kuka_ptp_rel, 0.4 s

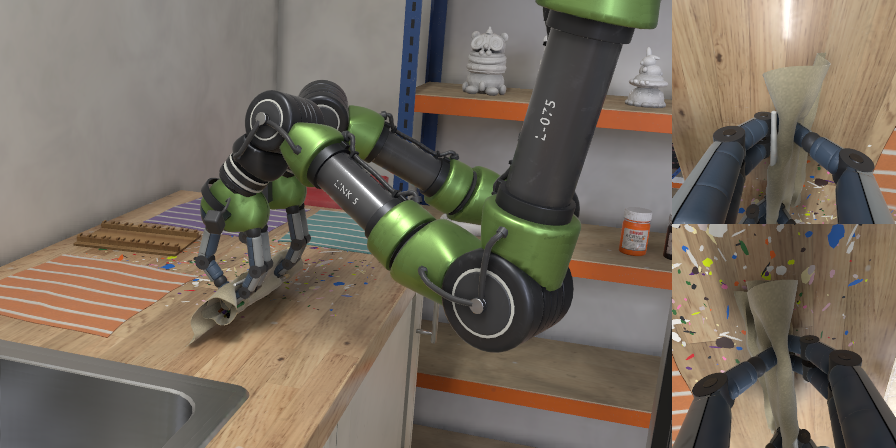R joints -25 3 115 -15 -83 -158, 481 -61 965, -5 0 -100, -100 -1 5, 0, tips 0 -11 142, 12 5 145, -12 7 146. L joints -24 3 115 -15 -83 -158, 485 68 965, -5 0 -100, 100 1 -5, 0, tips 0 11 143, 12 -1 145, -12 -1 145. Torso joints 697. Base. Camera 86 950 1330, 28 -92 -27, -95 -30 5

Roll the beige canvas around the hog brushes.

R: GRIP(0.0)
